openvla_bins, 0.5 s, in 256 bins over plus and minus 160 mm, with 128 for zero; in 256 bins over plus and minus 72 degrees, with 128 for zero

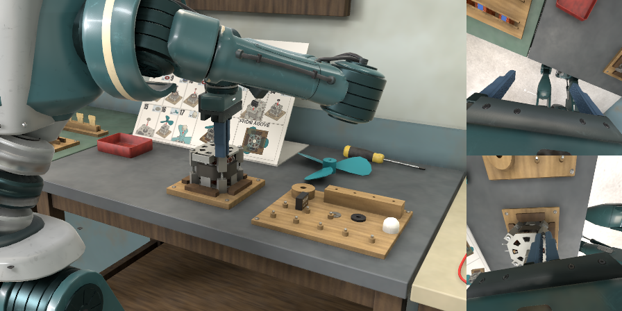R -23 -11 1062, -1 95 32, -34 30 -89, 7. L -418 -189 1142, -1 95 32, 93 12 -33, 110. Base. Camera 435, 1 -95 -32

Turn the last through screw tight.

128 128 128 128 111 122 52 128 128 128 128 128 128 255 128 128 128
